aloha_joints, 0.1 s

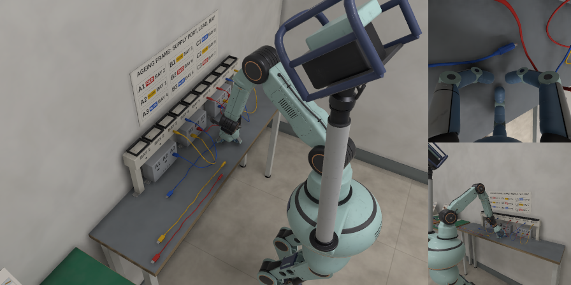R joints 12 41 116 76 -23 33, 463 -212 7, 25 -47 -85, -58 -77 26, 20, tips 0 -18 133, 16 9 133, -16 9 132. Torso joints 278. Base. Camera -101 924 1178, 36 -63 -69, -87 -49 0
[0.212, 0.719, 2.019, 1.323, -0.408, 0.569, 0.14, 0.000, -0.018, 0.133, 0.016, 0.009, 0.133, -0.016, 0.009, 0.132, 0.278, 0.000, 0.000, 0.000]

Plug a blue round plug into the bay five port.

[0.213, 0.700, 2.037, 1.330, -0.411, 0.558, 0.15, 0.000, -0.019, 0.133, 0.015, 0.009, 0.132, -0.016, 0.009, 0.132, 0.278, 0.000, 0.000, 0.000]
